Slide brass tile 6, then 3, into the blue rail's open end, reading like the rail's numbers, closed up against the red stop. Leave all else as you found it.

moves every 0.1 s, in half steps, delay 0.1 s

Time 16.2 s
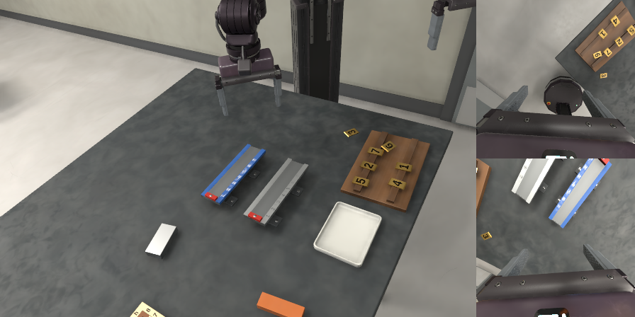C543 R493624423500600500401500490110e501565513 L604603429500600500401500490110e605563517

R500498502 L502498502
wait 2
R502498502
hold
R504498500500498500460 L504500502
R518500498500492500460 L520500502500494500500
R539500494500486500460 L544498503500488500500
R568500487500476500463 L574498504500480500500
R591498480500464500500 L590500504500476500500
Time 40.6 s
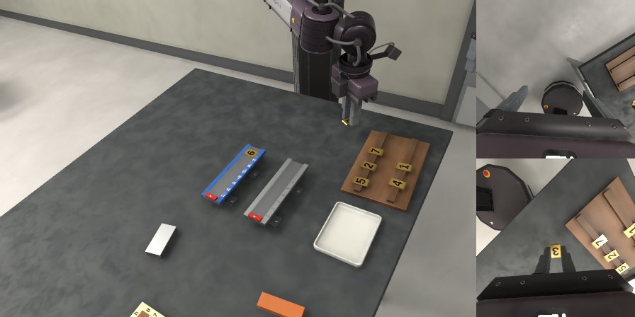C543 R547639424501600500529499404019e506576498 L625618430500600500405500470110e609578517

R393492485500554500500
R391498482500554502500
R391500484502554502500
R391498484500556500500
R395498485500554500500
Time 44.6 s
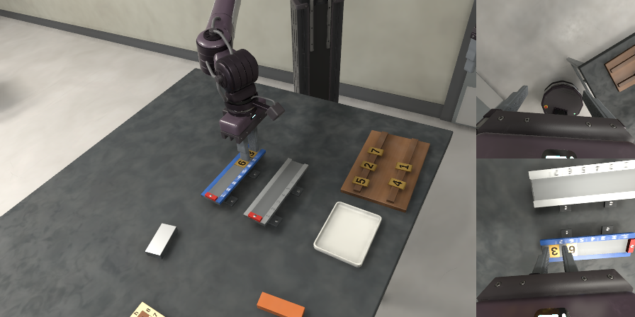C543 R489644406500600501443500418025e489572491 L625618430500600500405500470110e609578517

R512484517
R521484530500500498500
R531490546502500496500
R530502543504500498500
R517512526
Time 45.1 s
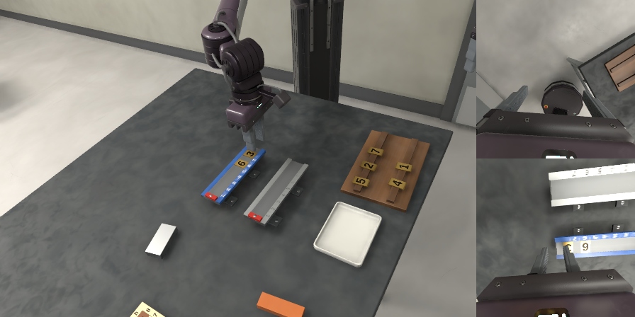C543 R494642414501600502443502418030e494576498 L625618430500600500405500470110e609578517

R503514506
R493508493
R486500482500500498500
R482500476
R479500470
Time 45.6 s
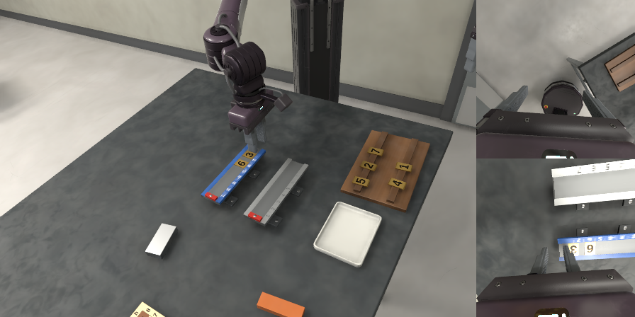C543 R493644412502600503443503418028e492574495 L625618430500600500404500470110e609578517

R474500465
R472500463
R472500465
R472500463
R472500463
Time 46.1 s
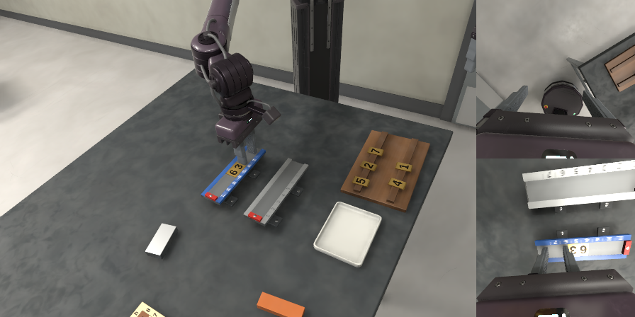C543 R486644402502600503443504418029e488568484 L625618430500600500405500470110e609578517

R474500465
R475500467
R477500469
R480500476
R484500482
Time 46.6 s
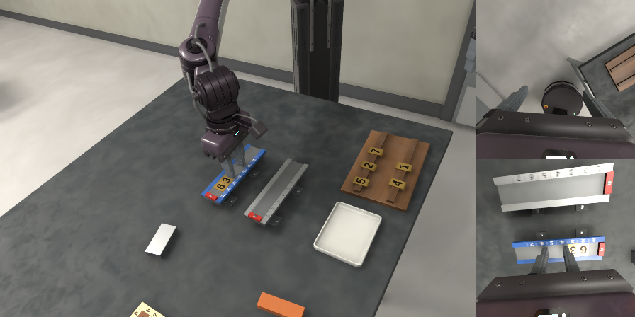C543 R480644393502600503443504418029e485559474 L625618430500600500405500470110e609578517

R491500491
R493500493
R496498496
R496498498
hold
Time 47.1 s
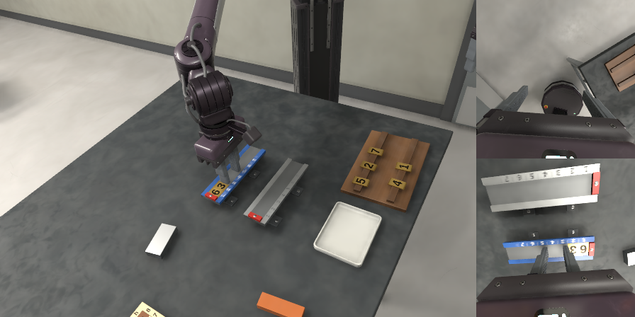C543 R478644390502600503443504418029e484556470 L625618430500600500405500470110e609578517

hold
R503498506
R509494513500500500540
R518476524500500500540
R525454531498500500540
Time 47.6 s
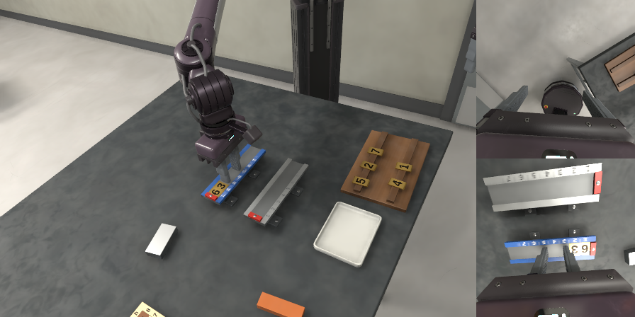C543 R480641393502600503443503418030e485560474 L625618430500600500404500470110e609578517

R530436539500500500540
R532426544500498500540
R526434537500498500540
R517452528502500500540
R510474515502500500540
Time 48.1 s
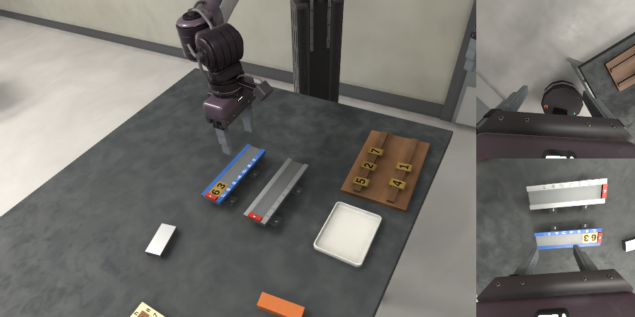C543 R485626401502600502443502418078e494569484 L625618430500600500405500470110e609578517

hold
hold
hold
hold
hold
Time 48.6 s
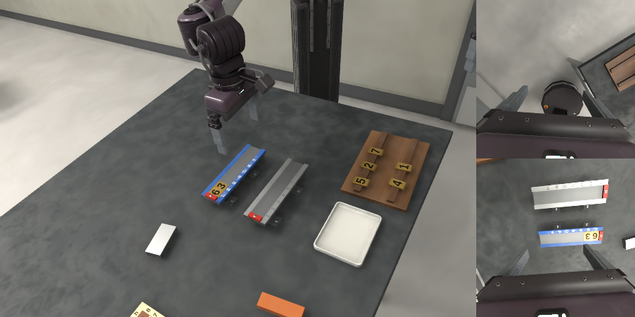C543 R486625402502600502443503418110e495569485 L625618430500600500404500470110e609578517

hold
hold
hold
hold
hold
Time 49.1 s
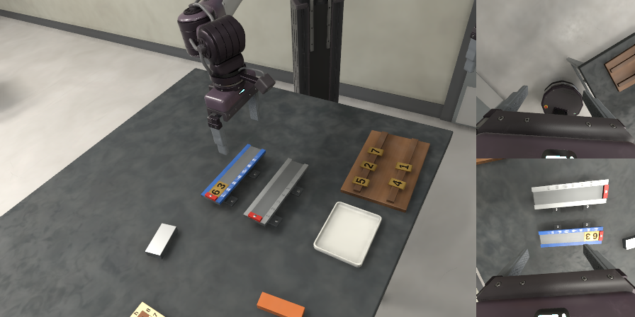C543 R486625402502600503443503418110e495569485 L625618430500600500404500470110e609578517

done
